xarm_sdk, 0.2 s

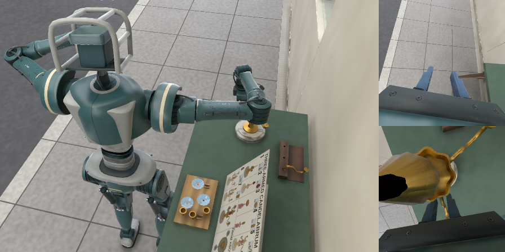R 407 -473 181, 0 -11 -99, -100 0 0, 23. L 441 218 367, 58 -9 -81, -15 -99 0, 43. Base. Camera -676 -479 1254, 63 16 -76, 23 -97 -2
right.set_servo_cartesian([406.6, -473.4, 180.9, 180.0, -6.6, -89.8])
right.set_gripper_position(176)
left.set_servo_cartesian([441.4, 217.6, 367.1, 179.9, -36.2, -8.4])
left.set_gripper_position(331)
base.move(0.0, 0.0, 0.0)

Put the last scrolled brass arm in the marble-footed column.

right.set_servo_cartesian([405.9, -470.5, 209.9, 180.0, -6.6, -89.3])
right.set_gripper_position(261)
left.set_servo_cartesian([441.4, 217.7, 367.2, 179.9, -36.2, -8.4])
base.move(0.2, 0.0, 0.0)
